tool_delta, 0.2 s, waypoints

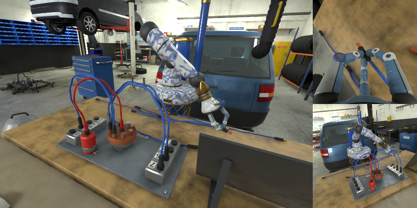R 317 353 568, 49 80 -34, -83 55 11, 8, tips 0 -11 144, 12 4 144, -12 4 145. Base. Camera 432, 1 39 92, 100 -3 0

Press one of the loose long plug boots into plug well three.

R575531451460504462492t500508495i488494493m514493491 B500500500
